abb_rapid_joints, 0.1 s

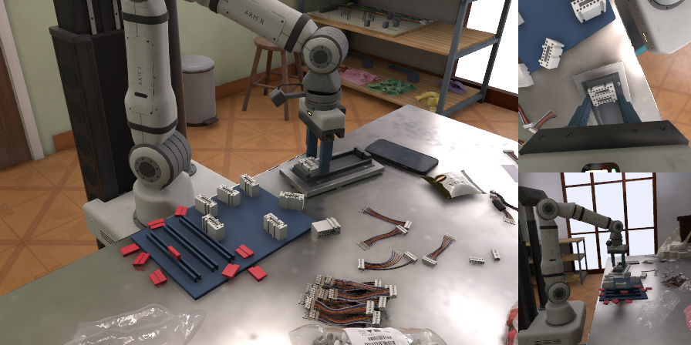R joints -24 -4 118 0 66 -38, 393 149 796, 1 1 -100, -88 47 0, 50. Torso joints 158. Camera 871 -530 1271, -58 62 -52, 72 69 1
MoveAbsJ [-23.9,-4.5,117.7,0.3,66.0,-38.4], vmax, fine, tool0;
g_MoveTo 49.6;
Set_torso [158.4];

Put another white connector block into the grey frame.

MoveAbsJ [-23.9,-4.6,117.4,0.3,66.5,-38.4], vmax, fine, tool0;
g_MoveTo 54.6;
